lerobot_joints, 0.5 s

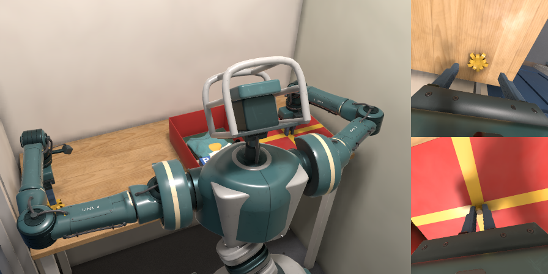R joints 90 65 -93 92 -90 86 21, 478 -384 40, 1 0 -100, 9 -100 0, 15. L joints 99 96 -91 98 -90 98 -80, 336 547 99, 0 0 -100, -99 -12 0, 90. Torso joints 292. Base. Camera -678 357 1033, 75 -25 -61, -30 -95 2
{"right_j1.pos": 89.7, "right_j2.pos": 65.0, "right_j3.pos": -93.1, "right_j4.pos": 91.6, "right_j5.pos": -90.4, "right_j6.pos": 85.9, "right_j7.pos": 21.4, "right_grip.pos": 13, "left_j1.pos": 98.7, "left_j2.pos": 96.0, "left_j3.pos": -90.7, "left_j4.pos": 98.3, "left_j5.pos": -89.6, "left_j6.pos": 97.9, "left_j7.pos": -80.5, "left_grip.pos": 82, "t1.pos": 292.0, "forward.pos": 0.0, "left.pos": 0.0, "turn_left.pos": 0.0}

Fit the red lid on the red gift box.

{"right_j1.pos": 94.8, "right_j2.pos": 64.8, "right_j3.pos": -89.7, "right_j4.pos": 91.4, "right_j5.pos": -88.0, "right_j6.pos": 93.8, "right_j7.pos": 21.3, "right_grip.pos": 0, "left_j1.pos": 97.9, "left_j2.pos": 96.1, "left_j3.pos": -91.3, "left_j4.pos": 98.4, "left_j5.pos": -89.7, "left_j6.pos": 96.5, "left_j7.pos": -80.5, "left_grip.pos": 82, "t1.pos": 292.1, "forward.pos": 0.0, "left.pos": 0.0, "turn_left.pos": 0.0}
